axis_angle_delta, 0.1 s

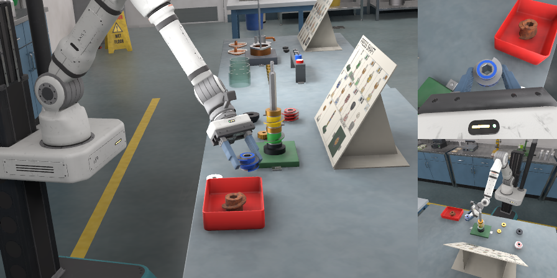R 662 -161 831, 55 -53 -65, -70 -72 0, 55. Camera 1006 -1502 1383, -29 90 -33, 96 29 -7

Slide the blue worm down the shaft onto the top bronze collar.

position: 0.0 0.0 5.9; rotation: -0.18 -0.96 0.22 0.2; gripper: 4.3
